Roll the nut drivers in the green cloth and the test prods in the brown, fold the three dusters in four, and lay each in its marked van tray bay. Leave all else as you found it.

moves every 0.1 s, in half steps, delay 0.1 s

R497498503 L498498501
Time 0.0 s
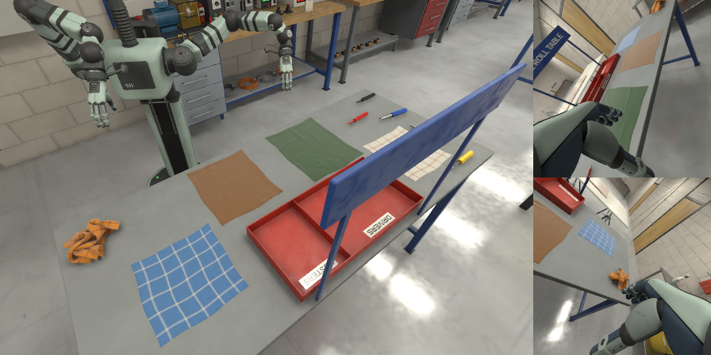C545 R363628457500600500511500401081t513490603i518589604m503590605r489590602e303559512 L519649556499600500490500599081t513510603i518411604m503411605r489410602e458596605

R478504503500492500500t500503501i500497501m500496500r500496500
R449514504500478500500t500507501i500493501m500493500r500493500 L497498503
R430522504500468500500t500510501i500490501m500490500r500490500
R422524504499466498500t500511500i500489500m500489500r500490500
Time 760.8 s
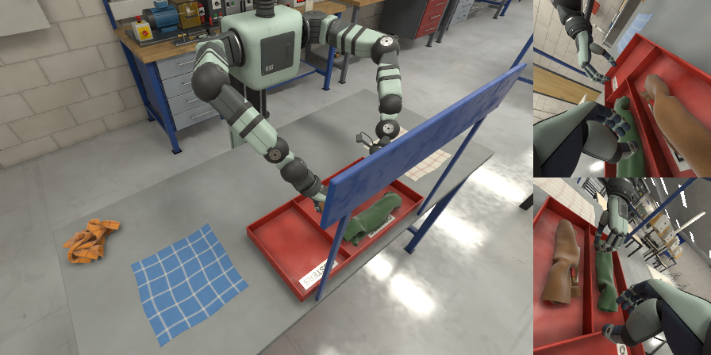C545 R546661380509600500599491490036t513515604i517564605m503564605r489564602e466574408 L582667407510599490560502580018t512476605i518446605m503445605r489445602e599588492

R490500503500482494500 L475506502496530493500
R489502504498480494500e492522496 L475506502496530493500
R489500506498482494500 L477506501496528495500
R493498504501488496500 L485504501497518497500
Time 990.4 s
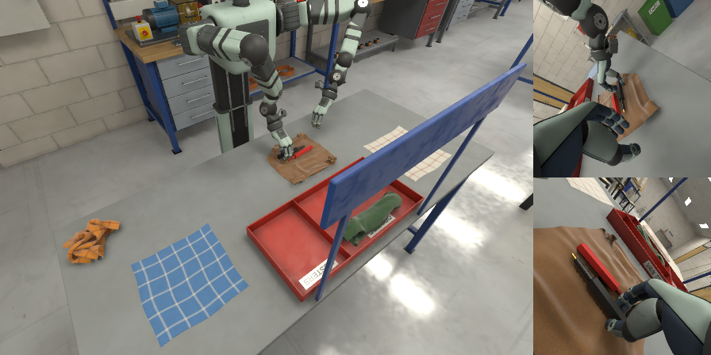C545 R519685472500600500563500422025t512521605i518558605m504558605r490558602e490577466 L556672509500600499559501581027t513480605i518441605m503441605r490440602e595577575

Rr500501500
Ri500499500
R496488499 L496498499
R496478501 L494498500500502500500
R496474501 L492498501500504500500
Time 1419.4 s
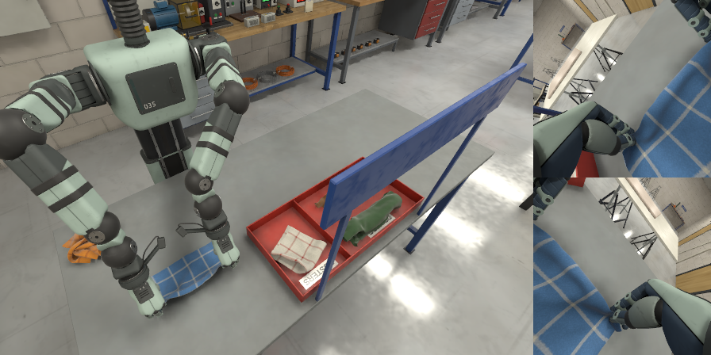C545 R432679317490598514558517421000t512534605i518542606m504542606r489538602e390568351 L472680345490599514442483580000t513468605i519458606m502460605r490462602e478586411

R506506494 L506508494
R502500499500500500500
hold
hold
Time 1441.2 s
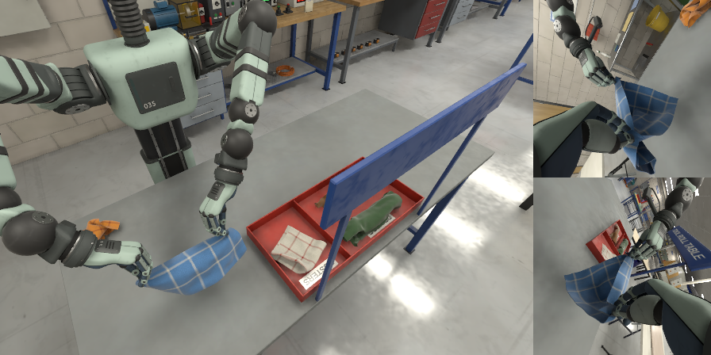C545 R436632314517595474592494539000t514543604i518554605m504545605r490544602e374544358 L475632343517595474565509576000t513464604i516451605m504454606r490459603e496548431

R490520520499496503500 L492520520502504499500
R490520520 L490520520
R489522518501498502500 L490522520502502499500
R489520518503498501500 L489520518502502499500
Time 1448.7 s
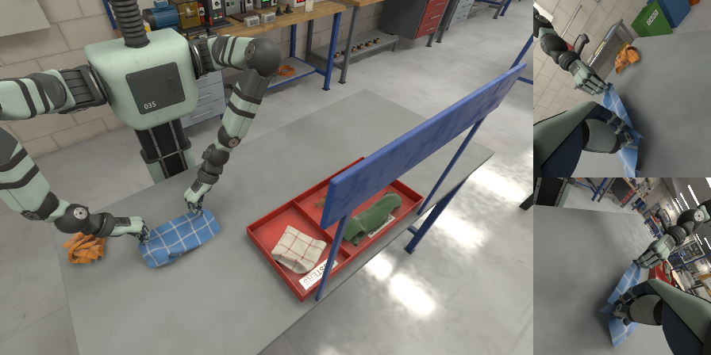C545 R407670361502600496584500554000t514543604i518554605m504545605r490544602e375556352 L445671390503600497577500564000t513464604i516451605m504454606r490459603e499565424

L502496499
hold
hold
hold
R504486499499502498500 L504486499
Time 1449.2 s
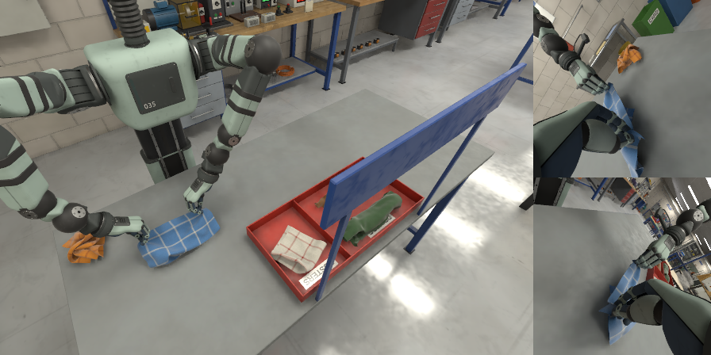C545 R407669360503600495584500554000t514543604i518554605m504545605r490544602e375554353 L446670389503600496577501564000t513464604i516451605m504454606r490459603e499564425

R506472494 L506472494499498498500
R506468492497502499500 L508466493497498499500
R506468494497502499500 L506468494497498499500
R508468493499504498500 L508468491
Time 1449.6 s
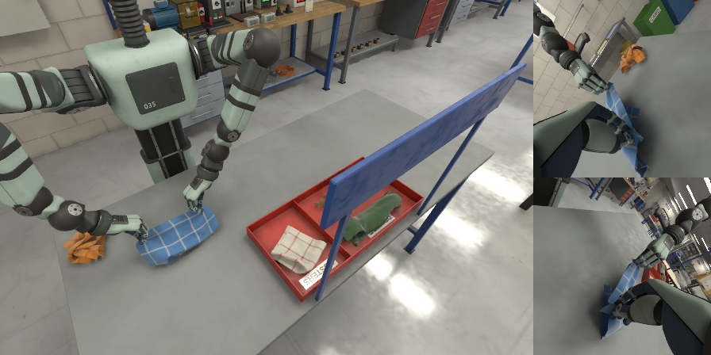C545 R408665358504600494585500552000t514543604i518554605m504545605r490544602e374551355 L447665387504600495576501565000t513464604i516451605m504454606r490459603e498559427

R508468491 L508468491497498499500
R508468491497502499500 L508468491
R506468492497502499500 L508468493497498499500
R504466494497504499500 L506466494
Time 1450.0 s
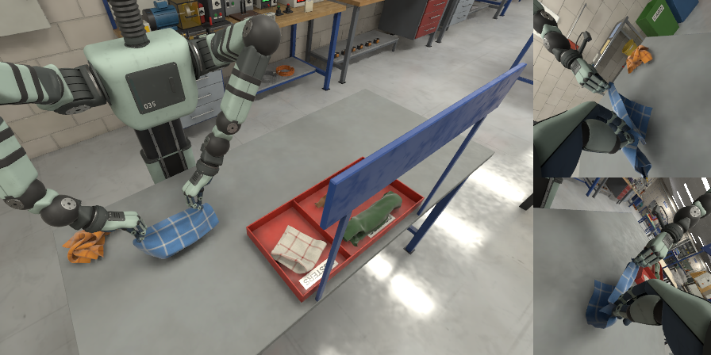C545 R410658356505600493586499551000t514543604i518554605m504545605r490544602e372545358 L449658385504600493575501566000t513464604i516451605m504454606r490459603e498553429

R505466496 L505466496497496499500
R505466496500502500500 L503464497
R503464497499504498500 L503464497
R503464497 L505466496500496500500
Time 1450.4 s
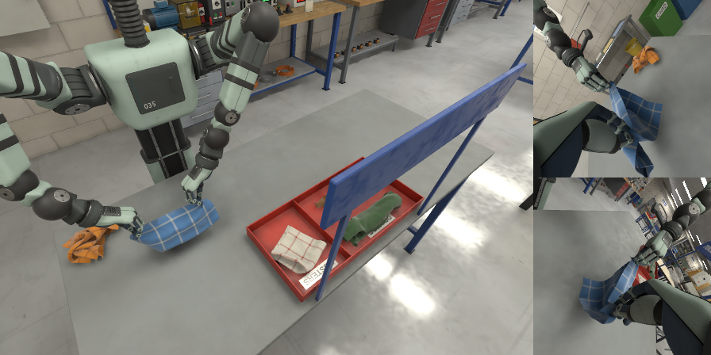C545 R411650354505600492588499548000t514543604i518554605m504545605r490544602e370538363 L450650383505600492574502568000t513464604i516451605m504454606r490459603e497546434

R505464496497502499500 L505466496
R505464496498502501500 L505464496497498499500
R505464496500504500500 L505464496497498499500
R503466497499504498500 L503464497497496499500
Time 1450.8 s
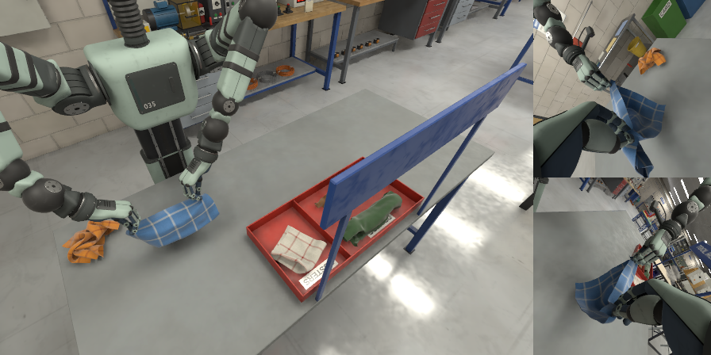C545 R412643353506599491588499547000t514543604i518554605m504545605r490544602e369534366 L451643382506599491572502569000t513464604i516451605m504454606r490459603e496542436

R503466497 L503466497
R503464497497502499500 L503466497498496501500
R505464496497504499500 L505464496498496501500
R506464498 L506462498
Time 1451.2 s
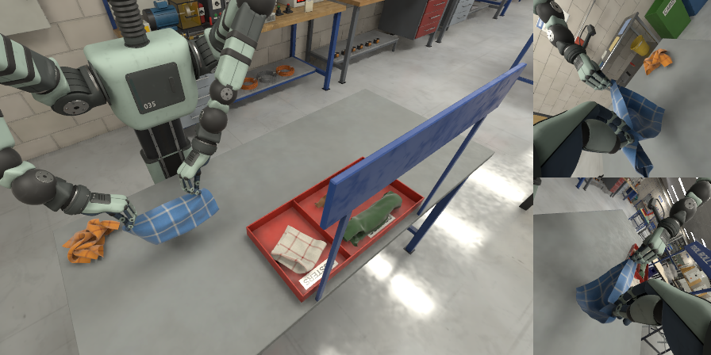C545 R412636351507599490589498545000t514543604i518554605m504545605r490544602e367530371 L451636380506599490570502571000t513464604i516451605m504454606r490459603e495537440

R503462497500504500500 L504462499499496498500
R501460497499506498500 L503462497497494499500
R501460497499506498500 L503462497
R504462499499504498500 L504462499498496501500
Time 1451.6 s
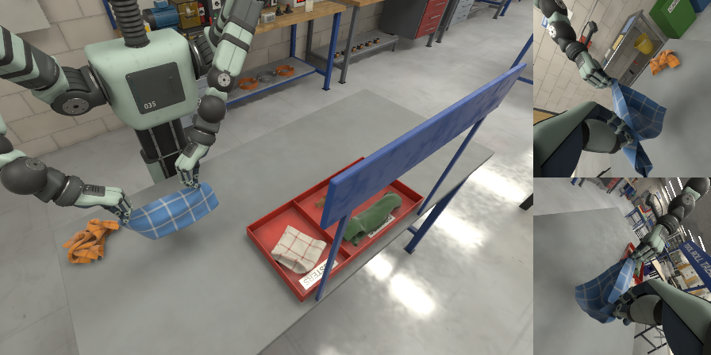C545 R413628350507599489591498542000t514543604i518554605m504545605r490544602e365526376 L452628379507599489568503573000t513464604i516451605m504454606r490459603e493532445

R504462499500504500500 L504462499500494500500e502488518
R504462499500504500500 L503462497500494500500e500488519
R504466499497504499500 L504466499498496501500e495486516
R502478499 L503478501e495490510
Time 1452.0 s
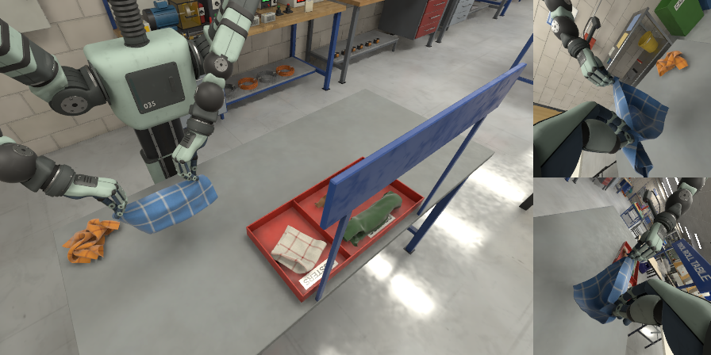C545 R414619349508599489592497538000t514543604i518554605m504545605r490544602e362521383 L453619378507599489565504576000t513464604i516451605m504454606r490459603e492528451

Le501498502
hold
hold
R501498502
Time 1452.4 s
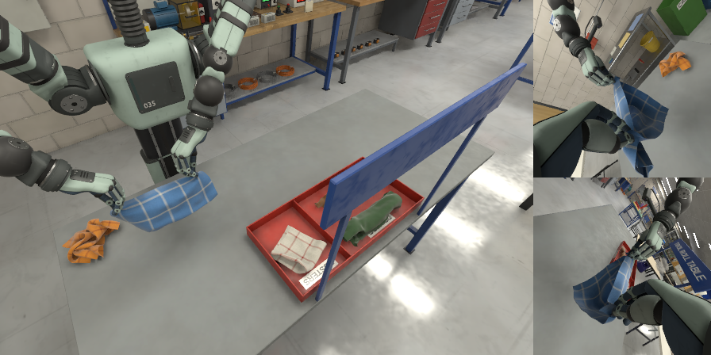C545 R414617349508599488593497538000t514543604i518554605m504545605r490544602e362521383 L453617378507599489565504576000t513464604i516451605m504454606r490459603e492527451

hold
L499498504
hold
hold
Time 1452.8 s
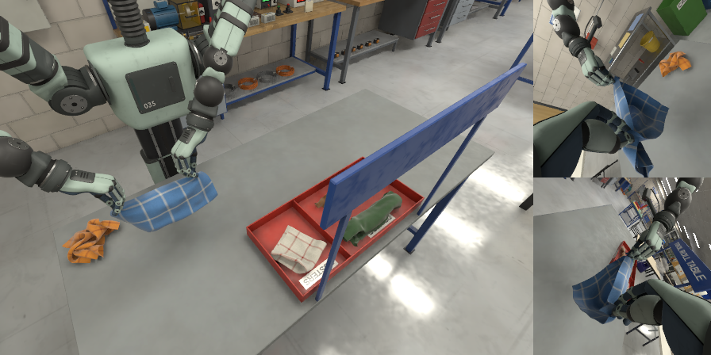C545 R414617349508599488593497538000t514543604i518554605m504545605r490544602e362521383 L453617378507599489565504576000t513464604i516451605m504454606r490459603e492527451

hold
hold
hold
hold
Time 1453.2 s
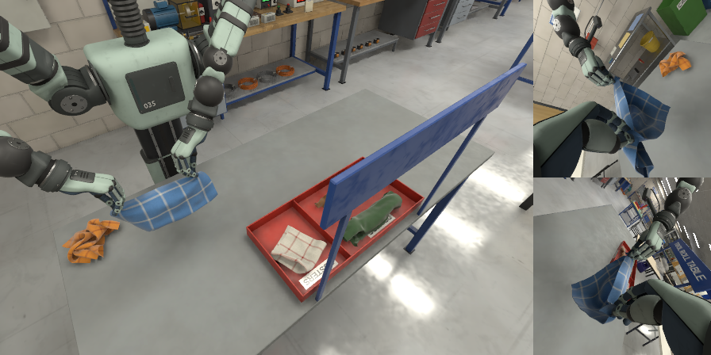C545 R414617349508599488593497538000t514543604i518554605m504545605r490544602e362521383 L453617378507599489565504576000t513464604i516451605m504454606r490459603e492527451

hold
hold
R496508508503498501500 L496508506502500499500
R491518511503498503500 L490518509503502501500
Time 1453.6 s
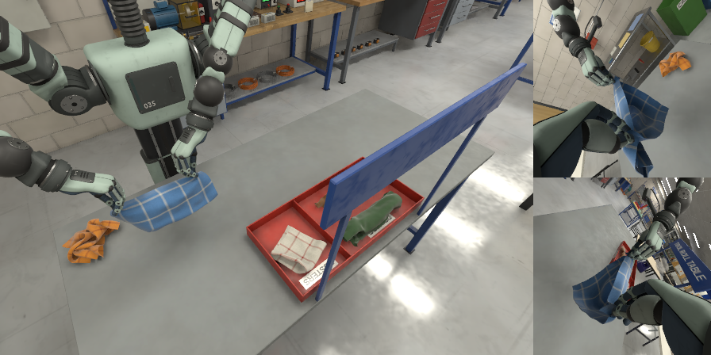C545 R414617349508599488593497538000t514543604i518554605m504545605r490544602e362521383 L453617378507599489565504576000t513464604i516451605m504454606r490459603e492527451

R489522510503498503500 L487522513503504503500
R489522510503496503500 L489522512505504503500
R489520512503496503500 L489522512
R487520513505496503500 L489520512503504501500
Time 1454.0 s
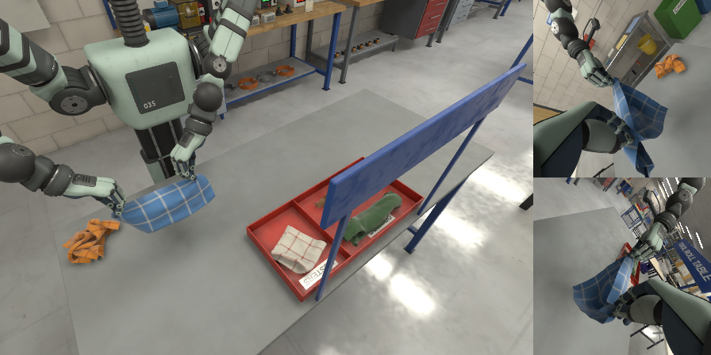C545 R412621351506599491592498540000t514543604i518554605m504545605r490544602e363522381 L451622380506599491566503575000t513464604i516451605m504454606r490459603e492529448

R487520513505496503500 L487520513503504503500
R489520512503496503500 L489522512503502503500
R491522511503496503500 L489522512504502501500
R491522511503496503500 L489522512504504501500
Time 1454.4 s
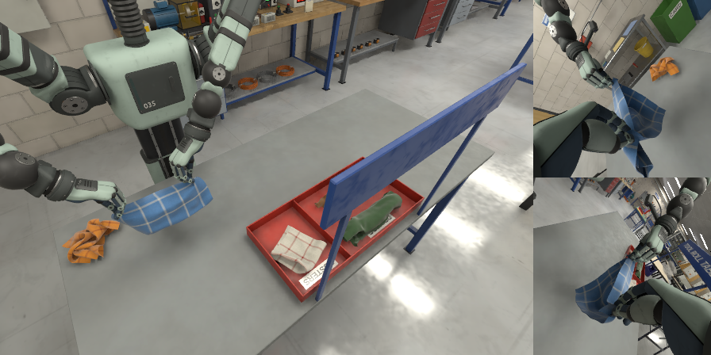C545 R409626353504600494591499542000t514543604i518554605m504545605r490544602e364524378 L448627382504600494568502573000t513464604i516451605m504454606r490459603e493531445

R491524511503498503500 L493524511503504503500
R495526510503498501500 L495526510
R497526509503498501500 L497526509503502501500
R497526509503498503500 L497528509503502501500
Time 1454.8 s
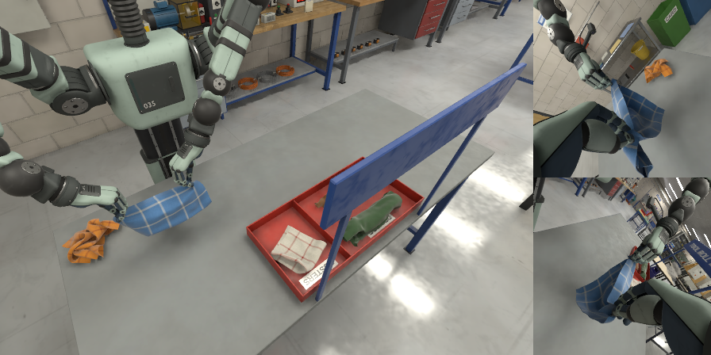C545 R408632355502600497590499544000t514543604i518554605m504545605r490544602e365527374 L446632383503600496570501572000t513464604i516451605m504454606r490459603e493534442

R495526510 L497528509503502501500
R495526510503496501500 L495528512503502503500
R495526510503496501500 L495526510503502503500
R497526509501498502500 L497526509503502501500
